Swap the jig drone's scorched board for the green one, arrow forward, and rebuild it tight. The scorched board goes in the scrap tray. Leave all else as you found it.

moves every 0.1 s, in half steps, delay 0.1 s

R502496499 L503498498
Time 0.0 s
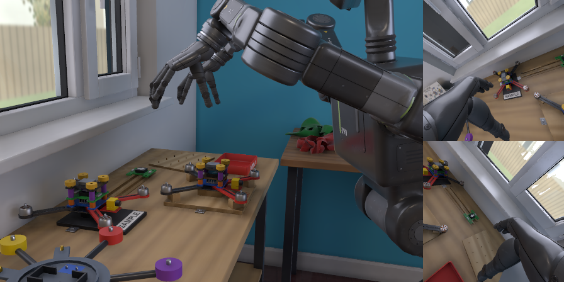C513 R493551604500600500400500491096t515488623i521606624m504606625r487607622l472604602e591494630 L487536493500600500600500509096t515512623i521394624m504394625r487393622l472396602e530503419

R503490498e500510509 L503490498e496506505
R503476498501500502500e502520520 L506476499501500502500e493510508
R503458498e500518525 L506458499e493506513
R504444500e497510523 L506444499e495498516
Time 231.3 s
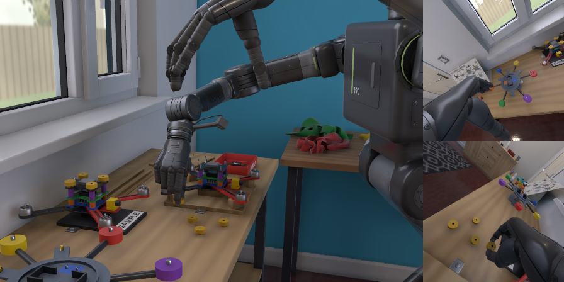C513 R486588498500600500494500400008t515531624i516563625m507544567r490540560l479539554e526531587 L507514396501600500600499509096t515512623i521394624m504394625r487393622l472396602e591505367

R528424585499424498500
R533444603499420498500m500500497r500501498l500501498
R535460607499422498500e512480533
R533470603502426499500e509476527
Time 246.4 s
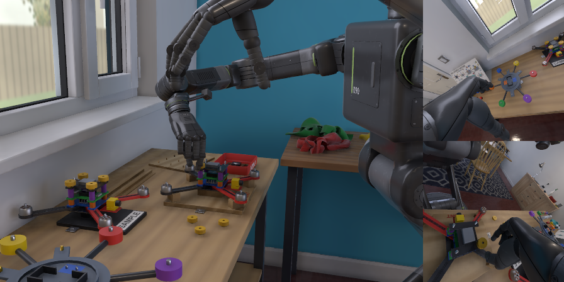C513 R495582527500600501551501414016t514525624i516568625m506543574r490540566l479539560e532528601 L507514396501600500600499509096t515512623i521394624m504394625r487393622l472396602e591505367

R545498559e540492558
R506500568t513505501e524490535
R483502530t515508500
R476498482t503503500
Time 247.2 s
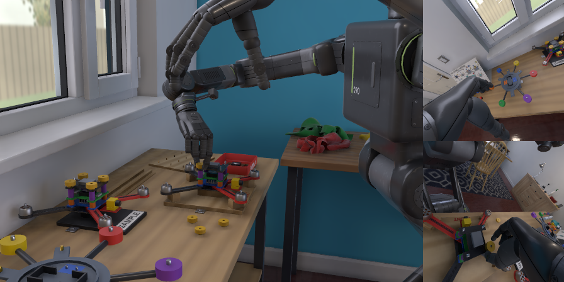C513 R496582532500600500551500414015t516526625i515568626m506543574r490540566l479539560e535527605 L507514396501600500600499509096t515512623i521394624m504394625r487393622l472396602e591505367

hold
hold
Rt499504500i500497500
Rt499506500i500494500
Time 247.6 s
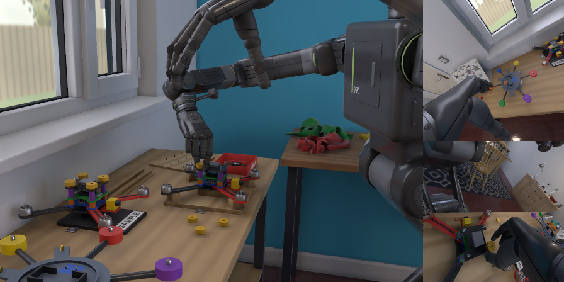C513 R497582532500600500551500414015t516526625i515568626m506543574r490540566l479539560e535527605 L507514397501600500600499509096t515512623i521394624m504394625r487393622l472396602e591505367

Rt500506500
Rt500501500i501494500
Rt501506498i501494498
Rt501516495i502485495m500500498r500500498l500500498
Rt503525491i504477491m500500497r500500497
Rt503527490i505476490m500500497r500500497l501500497
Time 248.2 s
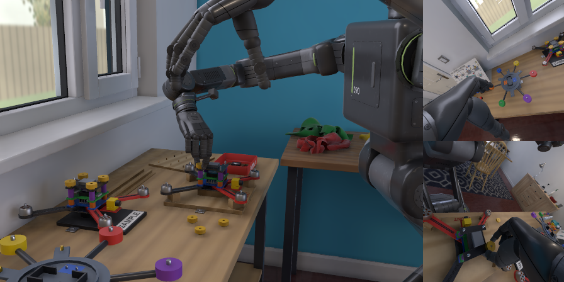C513 R497582532500600500551500414008t515530624i515562625m506543573r490540564l479539558e535527605 L507514397501600500600499509096t515512623i521394624m504394625r487393622l472396602e591505367

R503498501500504500500i504476490m500500497r500500497
R503498501500518500500i499475489m500500497r500500497l501501498
R504496502500536500500t506526490m500500497r500500497l500500498
R500496500498546501500t509526490i501477490m500500497r500500497l500500498
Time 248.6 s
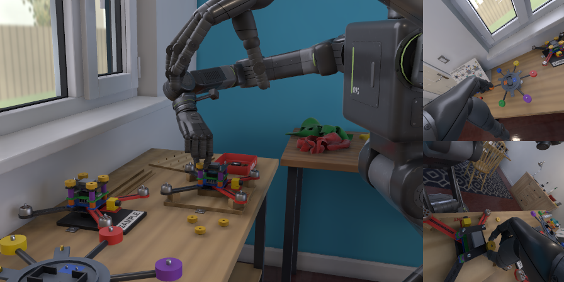C513 R497582533500600501544500410007t511530624i518561625m506543569r490540561l479540555e537527608 L507514397501600500600499509096t515512623i521394624m504394625r487393622l472396602e591505367

R497496499498548501500
R499496498498536501500t511526491i499476490m500500497r500501498l500501498e518490524
R504496500500524500500i493476489m500500497r500501498l500501498
R506496499500518500500t512525490l500501498
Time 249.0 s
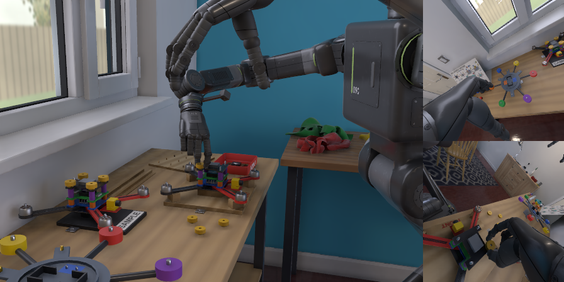C513 R496582532500600500518500402006t511531624i524560625m506543566r490540558l478540553e541526612 L507514397501600500600499509096t515512623i521394624m504394625r487393622l472396602e591505367

R502496499500518500500t513527490i499476490m500501498r500501499
R498498501500516500500i504478491l500501499
R503498501500516500500i500477489m500501499r499501499
R505498502498516501500t508527490i496475488r499501499
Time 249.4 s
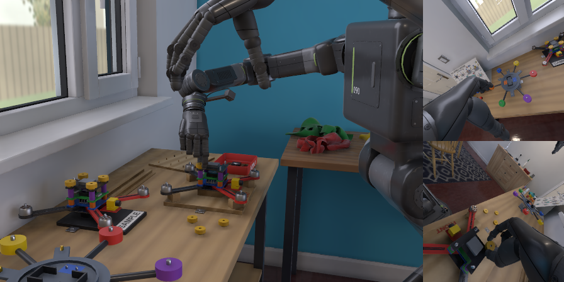C513 R496582532500600500507500400008t516530625i521561626m506544563r490541557l478541551e542525614 L507514397501600500600499509096t515512623i521394624m504394625r487393622l472396602e591505367

R503498501498516501500i502477490r500502499
R503498501500496500500i504478491
hold
hold
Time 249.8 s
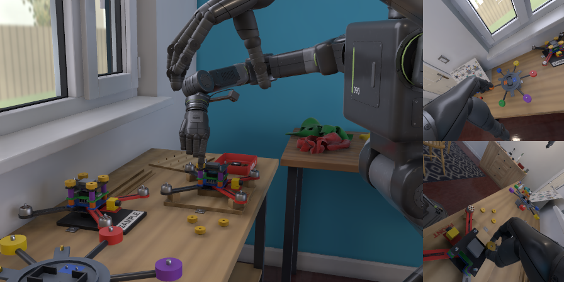C513 R497582532500600500501500400008t516530625i515562625m506545563r490543556l478542551e543525615 L507514397501600500600499509096t515512623i521394624m504394625r487393622l472396602e591505367

hold
hold
R503498501500500500500t505518494i502485495
R503498501500498500500t501504499i500496499
R503498501500500500500t500499500i500501500
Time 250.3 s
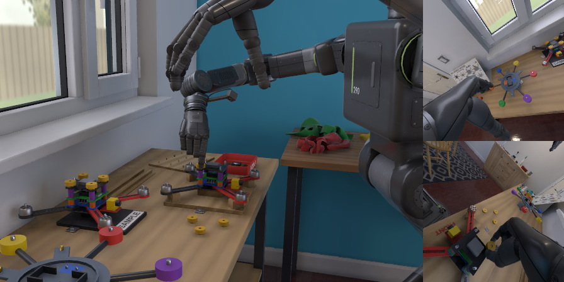C513 R497582532500600500505500400009t516529625i515562625m506545563r490543556l478542551e542526614 L507514397501600500600499509096t515512623i521394624m504394625r487393622l472396602e591505367

R503494501500502500500t501499500i500501500
R501480502t501499500i500502500
R501464497500502500500t501498500i500502500
R498458480500506500500t500494500i500507500m500500502r500499502l500499501
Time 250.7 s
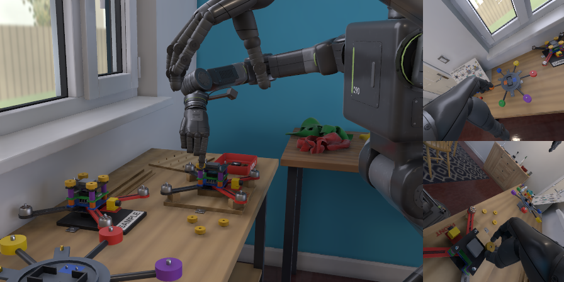C513 R497579532500600500504500400013t517527625i515565625m506545563r490543556l478542551e542525614 L507514397501600500600499509096t515512623i521394624m504394625r487393622l472396602e591505367

R498466455501510502500t499492500i500508500m500497504r500496504l500500503
R494488421501516502500t499495500m500498508r500499505l500499504
R493510394500520500500m500499507r500499503e449502439
R490530377500522500500i500501500m500501506r500501504l501498505
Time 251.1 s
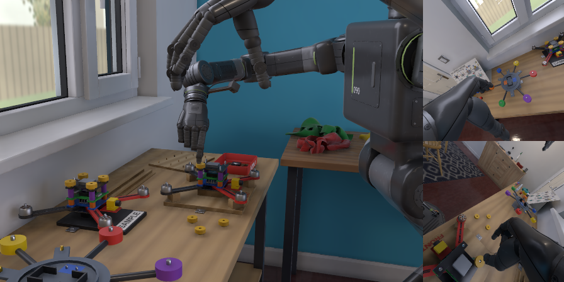C513 R496575521500600501496501400022t516520625i515572625m506542569r490541560l478541555e538524610 L507514397501600500600499509096t515512623i521394624m504394625r487393622l472396602e591505367

R490540377498522501500l501498503
R492554397498520501500r500501503l501499503
R495564422498518501500m500501501r500500502
R498566455499514503500
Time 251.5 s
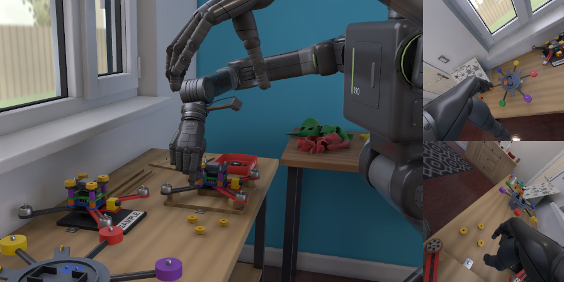C513 R494586497501600501481501402023t516520625i515573625m506543573r490542564l479539559e527529591 L507514396501600500600499509096t515512623i521394624m504394625r487393622l472396602e591505367

R501558477499512503500l500500501
R502544495r500499501
R502526499498504501500e502508495
R499514503
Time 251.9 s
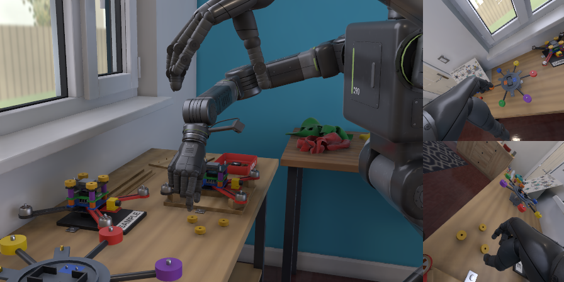C513 R494596493500600500475500403024t516520625i515573625m506544574r490541566l479539560e527534588 L507514397501600500600499509096t515512623i521394624m504394625r487393622l472396602e591505367

R501506502500502500500
hold
hold
hold
hold
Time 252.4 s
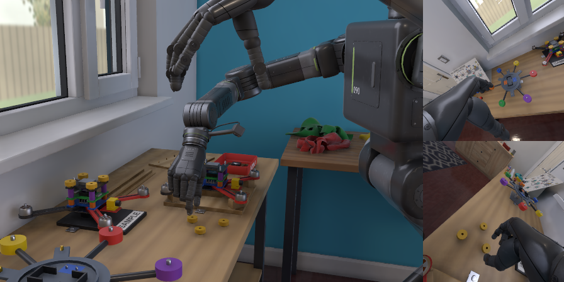C513 R494597493500600500474500403024t516520625i515573625m506544574r490540566l479539560e527534588 L507514397501600500600499509096t515512623i521394624m504394625r487393622l472396602e591505367

hold
R499498503
R500498504
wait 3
R501504502t500504499i500497499
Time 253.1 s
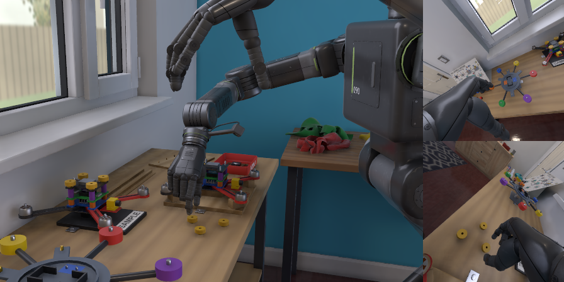C513 R493597494500600500474500403024t516520625i515573625m506544574r490540566l479539560e527534588 L507514397501600500600499509096t515512623i521394624m504394625r487393622l472396602e591505367

R500512500t500512498i501490498m500500498r500500499l500500498
R500522500t500505499i500496499m500500501r499500500l500500499
R501526502t500511498i501490498m500500498r500500498l500501498
R501524502t499494501i499505501m500500501r500500501l500500501
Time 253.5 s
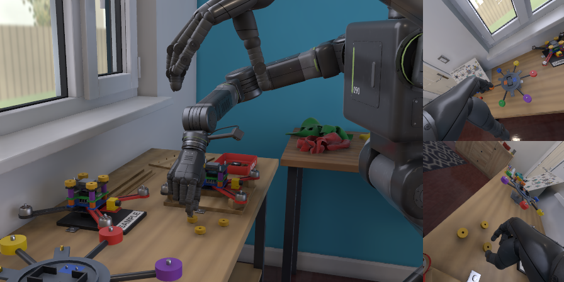C513 R493601494500600500474500403011t516529623i516566624m506544573r490540565l478539558e528536587 L507514396501600500600499509096t515512623i521394624m504394625r487393622l472396602e591505367

R501518502m500500501
R503508501
Rt500497500
hold
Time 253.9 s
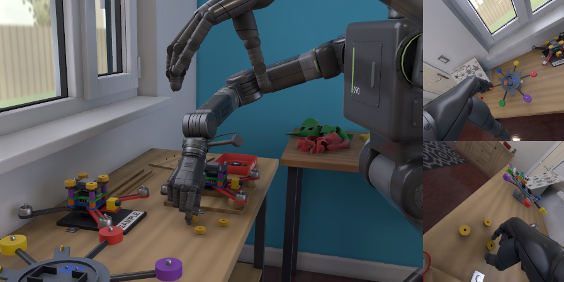C513 R493603494500600500474500403020t515522624i515571625m506544574r490540566l478539560e528537587 L507514397501600500600499509096t515512623i521394624m504394625r487393622l472396602e591505367

R501498502
hold
Rt500505500i500496500
hold
Ri500496500
Rt500504500i500496500
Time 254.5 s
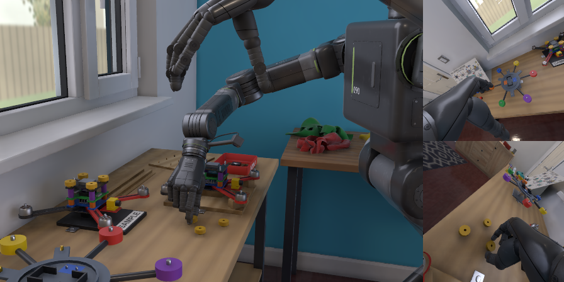C513 R493603494500600500474500403014t515527624i515568625m506544574r490540566l478539560e528537586 L507514397501600500600499509096t515512623i521394624m504394625r487393622l472396602e591505367

Ri500496500
Rt500503500i500496500
Rt500504500i500496500
Rt500503499i500497499
Rt501509497i501492497m500500498r500500498l501501498
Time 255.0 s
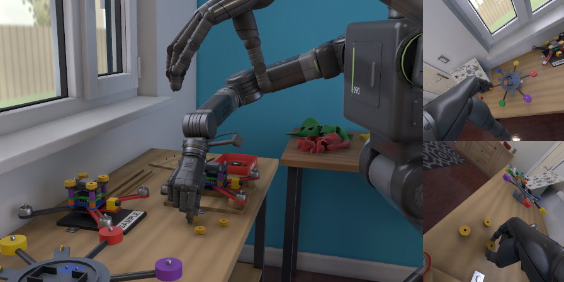C513 R493603494500600500474500403010t515529624i515565626m506544574r490540566l478539560e528537586 L507514397501600500600499509096t515512623i521394624m504394625r487393622l472396602e591505367

Rt501514495i502486495m500500497r500500497
R501488502m500500497r500500497l501501497
R501470502t501514496m500500497r500500497
R503442505498490501500m500500497r500500497l500500498
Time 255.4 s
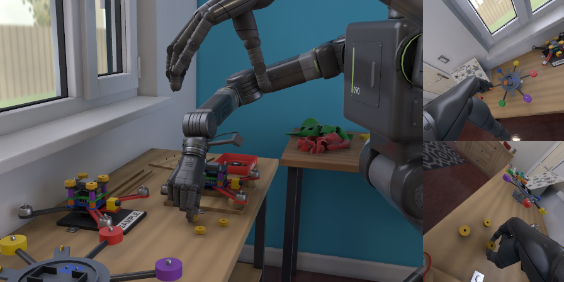C513 R493602494500600500474500403008t515531623i515564625m506544571r490540563l479540557e528537587 L507514397501600500600499509096t515512623i521394624m504394625r487393622l472396602e591505367

R505416513498476501500m500500497r500500497l500500498
R513402532500458500500m500500497r500500497l500500498
R524404558500446500500
R538420587500436500500m500500497r500501497l500501498
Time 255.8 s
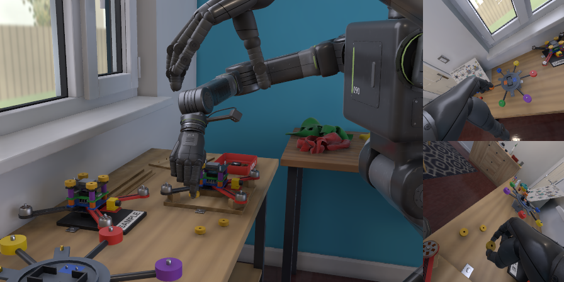C513 R495586497500600500494500400008t515531624i515564625m507544567r490540559l479540554e527531590 L507514396501600500600499509096t515512623i521394624m504394625r487393622l472396602e591505367

R546440610500432500500e527472563
R550458621501430497500m500500497l500501498
R552474625501430497500m500501498r499501499l500501498
R550486617501434497500
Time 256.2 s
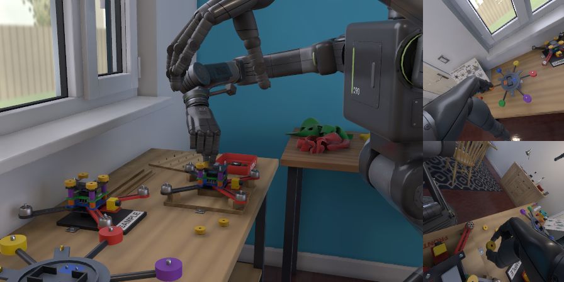C513 R503575518499600500538500408008t515531624i515564625m507544564r490541557l478541552e532525602 L507514397501600500600499509096t515512623i521394624m504394625r487393622l472396602e591505367

R546494605502442499500
R536500588502452499500i502486496r500501499e526490534
R529504571502462499500
R520508548501472497500
